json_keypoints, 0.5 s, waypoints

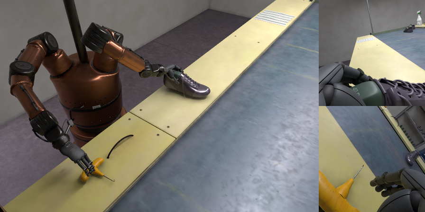R 680 74 65, 6 7 -100, 61 79 9, 79, tips 13 -6 104, 18 84 105, 3 85 105, -10 85 102. L 183 527 92, 19 68 -71, 82 -51 -27, 52, tips 13 1 105, 17 -62 105, 3 -64 105, -11 -64 102. Camera 1277 327 844, -76 6 -65, 10 99 -3
{"right": {"points": [673.3, 65.8, 184.7, 650.0, 34.9, 60.9, 710.0, 112.6, 69.5], "thumb": [12.7, -6.3, 104.3], "index": [17.6, 84.2, 105.4], "middle": [3.4, 85.4, 105.2], "ring": [-10.5, 85.4, 102.2]}, "left": {"points": [161.0, 446.0, 176.9, 212.8, 509.2, 81.9, 154.1, 545.7, 101.3], "thumb": [12.8, 1.2, 104.7], "index": [16.6, -62.4, 105.3], "middle": [3.4, -64.1, 105.0], "ring": [-10.7, -64.0, 102.3]}}

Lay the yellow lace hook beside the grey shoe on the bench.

{"right": {"points": [675.2, 65.7, 137.7, 658.2, 42.5, 14.7, 705.8, 105.2, 21.6], "thumb": [12.8, 4.4, 104.4], "index": [17.6, 74.4, 105.4], "middle": [3.4, 75.9, 105.2], "ring": [-10.4, 75.7, 102.2]}, "left": {"points": [160.3, 444.1, 156.1, 206.3, 511.2, 63.4, 159.5, 540.2, 78.8], "thumb": [16.0, -34.8, 101.7], "index": [17.2, -45.0, 100.2], "middle": [3.4, -55.0, 103.0], "ring": [-10.0, -57.8, 101.3]}}
